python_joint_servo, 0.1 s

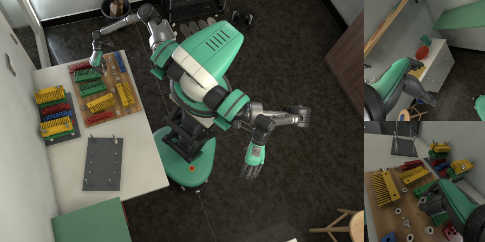R joints 94 127 -120 88 138 -59 -68, 156 -577 103, -6 34 -94, 98 18 0, 4, tips 14 33 124, 15 61 126, 7 44 67, -10 40 59, -21 41 54. L joints 92 130 -34 140 109 -97 44, 197 401 482, 1 0 -100, -87 -50 -1, 96, tips 15 12 123, 21 -106 124, 4 -106 125, -13 -107 122, -28 -104 102. Torso joints 334. Base. Camera 727 388 1766, -35 -22 -91, -65 75 7
right.servo_j([1.633, 2.223, -2.086, 1.529, 2.416, -1.030, -1.185])
right.gripper.move(0.004)
right.move_thumb(0.014, 0.033, 0.124)
right.move_index(0.015, 0.061, 0.126)
right.move_middle(0.007, 0.044, 0.067)
right.move_ring(-0.010, 0.040, 0.059)
right.move_little(-0.021, 0.041, 0.054)
left.servo_j([1.614, 2.260, -0.591, 2.435, 1.898, -1.700, 0.772])
left.gripper.move(0.096)
left.move_thumb(0.015, 0.012, 0.123)
left.move_index(0.021, -0.106, 0.124)
left.move_middle(0.004, -0.106, 0.125)
left.move_ring(-0.013, -0.107, 0.122)
left.move_little(-0.028, -0.104, 0.102)
torso.move(0.334)
base.move(0.000, 0.000, 0.000)

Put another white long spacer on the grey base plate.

right.servo_j([1.592, 2.178, -2.021, 1.643, 2.382, -0.988, -1.089])
right.gripper.move(0.000)
right.move_thumb(0.016, 0.044, 0.121)
right.move_index(0.017, 0.049, 0.122)
right.move_middle(0.007, 0.044, 0.065)
right.move_ring(-0.010, 0.042, 0.057)
right.move_little(-0.021, 0.041, 0.052)
